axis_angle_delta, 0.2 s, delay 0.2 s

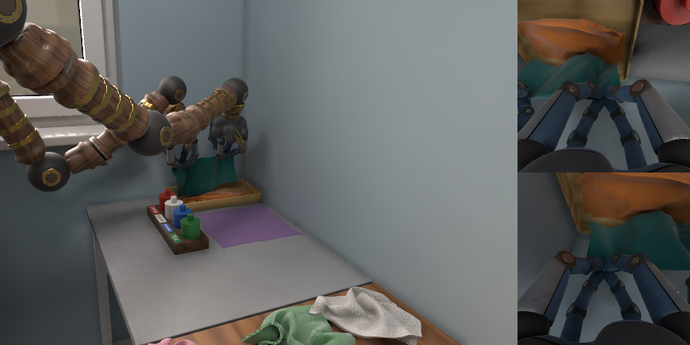R 868 215 936, 24 50 -83, -56 77 29, 8, tips 0 -15 175, 13 -2 174, -1 12 174, -12 0 173. L 703 243 917, 26 30 -92, -80 -47 -38, 6, tips 0 14 175, 13 2 175, -1 -11 174, -12 0 176. Base. Camera -47 -1023 1341, 63 72 -30, 76 -65 3

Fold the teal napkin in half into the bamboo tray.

right position: 0.7 -1.6 -0.5; rotation: -0.92 0.40 0.00 4.0; gripper: 0.0; thumb: 0.0 0.1 -0.1; index: -0.4 0.2 -0.3; middle: 0.1 -0.4 -0.3; ring: 0.3 0.0 -0.3
left position: 0.5 -2.1 -0.5; rotation: -0.80 0.60 -0.06 4.4; gripper: 0.0; thumb: 0.0 -0.3 -0.2; index: -0.8 -0.2 -0.4; middle: 0.1 0.6 -0.3; ring: 0.8 0.0 -0.4
base: 0.0 0.0 0.0
